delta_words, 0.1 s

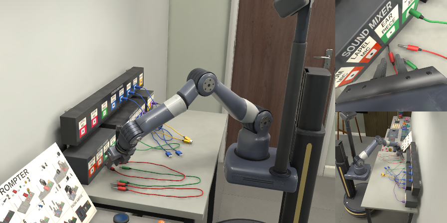R -201 727 1358, -39 82 42, 73 0 68, 28. Base. Camera 758, 1 34 94, 100 -3 0

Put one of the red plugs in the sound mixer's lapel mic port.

R left 2 down 11 away 4 ccw 1 B500500500
